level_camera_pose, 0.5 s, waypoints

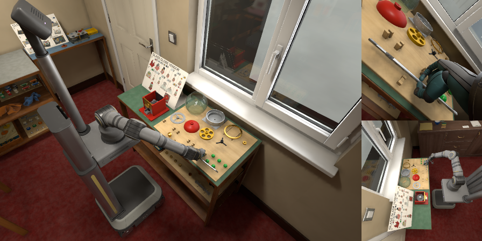R 118 1093 690, 1 100 2, 73 -2 68, 0, tips 14 29 90, 16 45 92, 5 37 56. Base. Camera 1920, 0 74 68, 100 0 0
R530773423501600502573498568000t500500500i500500500m500500500 B500500500

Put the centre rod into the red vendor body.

R517773432501600501573498568000t501504498i501496498m500501498
